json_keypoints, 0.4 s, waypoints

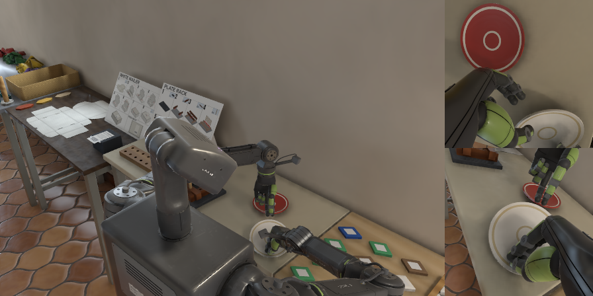R 471 99 22, -9 33 -94, 75 65 15, 0, tips 15 44 124, 24 50 126, 6 49 124, -10 42 58, -22 42 53. L 578 181 77, -51 -45 -73, -55 -49 68, 40, tips 14 -19 124, 23 -74 125, 6 -74 125, -10 -40 66, -22 -39 60. Base. Camera -362 -515 998, 62 61 -49, 69 -73 -3
{"right": {"points": [481.8, 59.4, 134.9, 463.0, 92.3, 20.6, 478.0, 105.2, 23.6], "thumb": [15.1, 43.7, 123.8], "index": [23.9, 49.8, 125.6], "middle": [5.9, 49.3, 123.8], "ring": [-9.8, 42.4, 57.9], "little": [-21.9, 41.5, 52.7]}, "left": {"points": [639.2, 234.9, 164.6, 561.8, 166.2, 96.9, 594.5, 195.6, 56.2], "thumb": [14.4, -19.4, 124.0], "index": [23.5, -74.3, 125.4], "middle": [6.2, -74.2, 125.4], "ring": [-9.7, -40.0, 65.8], "little": [-21.7, -39.2, 59.5]}, "base": [0.0, 0.0, 0.000]}

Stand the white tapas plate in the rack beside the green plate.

{"right": {"points": [482.0, 58.0, 129.9, 462.1, 90.7, 15.7, 477.1, 103.6, 18.5], "thumb": [15.6, 46.3, 122.7], "index": [23.4, 48.4, 124.7], "middle": [5.9, 48.8, 124.3], "ring": [-10.3, 43.5, 55.7], "little": [-22.0, 41.8, 50.8]}, "left": {"points": [634.3, 232.4, 160.3, 559.4, 166.0, 89.5, 587.1, 190.9, 55.0], "thumb": [15.4, -24.4, 124.0], "index": [23.5, -69.3, 125.4], "middle": [6.2, -69.2, 125.4], "little": [-21.5, -39.3, 59.6]}}
